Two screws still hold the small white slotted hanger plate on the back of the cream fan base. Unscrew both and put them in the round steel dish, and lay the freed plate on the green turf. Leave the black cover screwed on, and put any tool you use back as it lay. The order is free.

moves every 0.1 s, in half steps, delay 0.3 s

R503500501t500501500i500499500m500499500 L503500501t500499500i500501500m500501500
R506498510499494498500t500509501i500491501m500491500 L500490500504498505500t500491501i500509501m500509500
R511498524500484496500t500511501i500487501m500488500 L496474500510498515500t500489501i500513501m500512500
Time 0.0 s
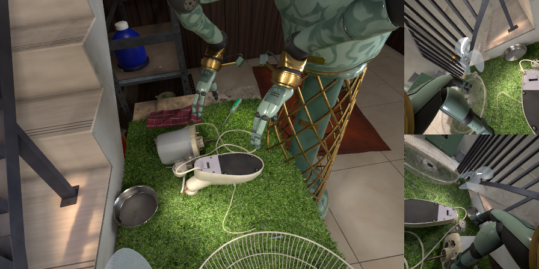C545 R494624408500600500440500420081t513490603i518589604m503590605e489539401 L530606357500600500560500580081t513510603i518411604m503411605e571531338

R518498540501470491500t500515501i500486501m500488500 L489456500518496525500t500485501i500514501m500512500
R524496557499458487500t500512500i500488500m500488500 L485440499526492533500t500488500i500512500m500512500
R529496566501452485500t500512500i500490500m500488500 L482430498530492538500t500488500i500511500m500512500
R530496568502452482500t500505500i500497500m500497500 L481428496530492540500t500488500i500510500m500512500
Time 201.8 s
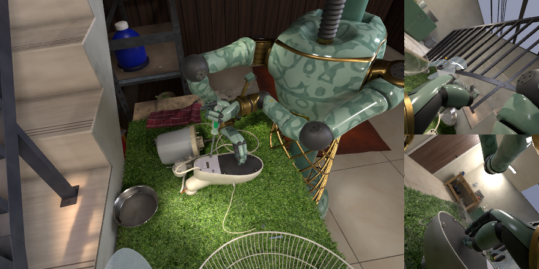C545 R518661379507586449542452423005t513533604i518550605m504550605e489586401 L490611389404487527527497596000t530443588i515469553m504469550e563612352

L524508519487574501500
L525506514489568500500
Rt499475502 L523504509491562499500e540502465
Rt498475502 L520504507491556499500e534528478
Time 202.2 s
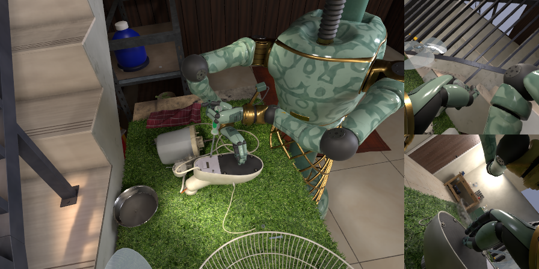C545 R518661379507586450541452423005t513532604i518550605m504550605e489586401 L494611394429491570570505571000t530443588i515469553m504469551e571602337

Rt498474502 L517506504491544499500e523518487
L514508503491536499500
L512506504493534498500
Rt498475503 L513506506493538498500
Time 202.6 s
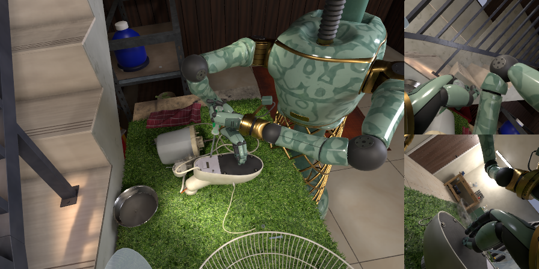C545 R518661378507586450541452423006t513531603i518550605m504550605e489586401 L500612396467497594594509534000t530443588i515469553m504469551e578604332

L518506502492550501500
Rt498476503 L523506498489566500500
L523508498489564498500
Rt499477503 L522508496491552499500
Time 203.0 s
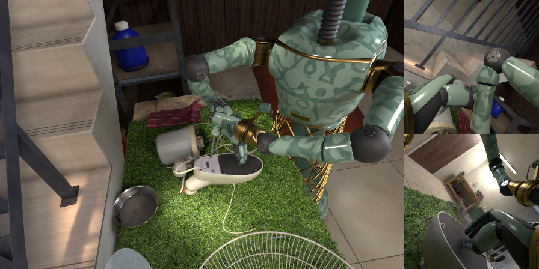C545 R519661378507586449542452423007t513530603i518550605m504550605e489586401 L504613396493503600599510506000t530443588i515469553m504469551e571591335

L515506499496532500500
R498512501 L505504502499514498500
Rt499478503
hold
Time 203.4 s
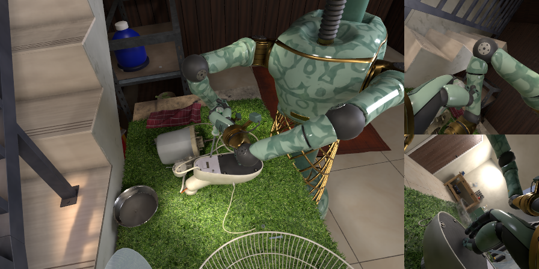C545 R518661378507586449541452423007t513531603i518550605m504550605e489586401 L509614395533511594594509466000t530443588i515469553m505469551e564590345

hold
Rt499479503 L501506504
L500510506502500499500
Rt500480504 L495512510504482500500
L483508513510456498500
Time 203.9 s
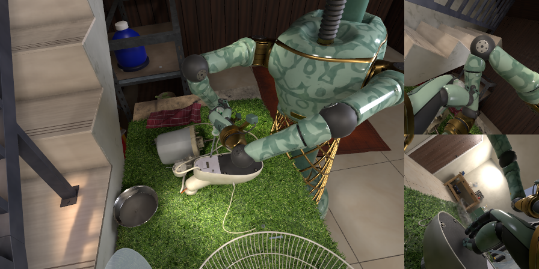C545 R519661378506586450542452423007t513531603i518550605m504550605e489586401 L509614395536512593593508463000t530443588i515469553m505469551e563591345

Rt500481503 L483506506514452497500
Rt501481503 L487508505512460498500
R496514500 L484508504512462498500
Rt501480503 L484508504512464498500
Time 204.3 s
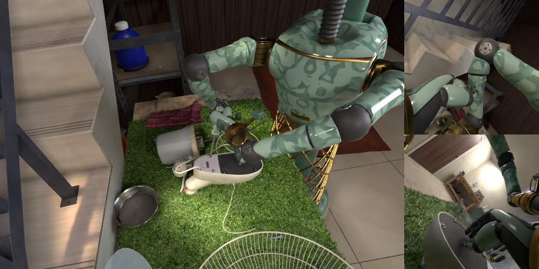C545 R519660379506586449542452423006t512531604i518550605m504550605e489586401 L506614397511508599599511488000t530443588i515469553m505469550e569589338

R496514500 L484508504512464498500e530574482
Rt501479503 L484508502512462498500e538606492
L488506502512470498500e529586502
L493506505510478498500e506526504
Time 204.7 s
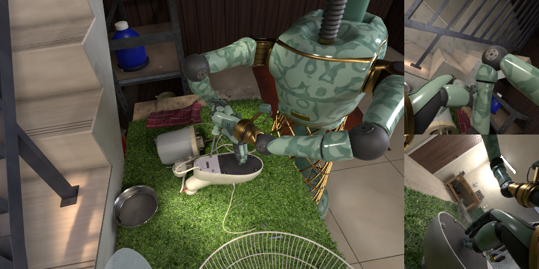C545 R519661379506586449542452423006t512531604i518550605m504550605e489586401 L503613397483503598598511517000t530443588i515469553m505469550e576599332

L490508502510478498500e487486505
Rt501478503 L490508502508476499500
L490508502508476499500
L489508498510476498500
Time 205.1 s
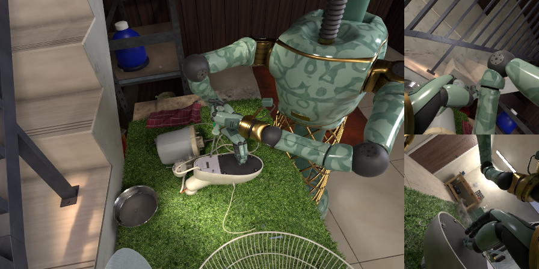C545 R519661379506586449542452423006t512531603i518550605m504550605e489586401 L500613397463499593592510537000t530443588i515469553m505469550e578606332

Rt501477503 L488508496510476498500
L491510499508478499500
L491510499508478499500
L488508496510474498500
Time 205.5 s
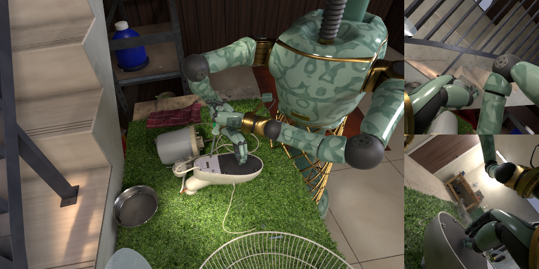C545 R519661379506586449542452423006t512531603i518550605m504550605e489586401 L498612396447495585584508553000t530443588i515469553m505469550e574603334

L479506491515446501500
Rt501476503 L471506479522412500500e449562584
L476508477521408498500e454570599
L485510478518426497500e467552592
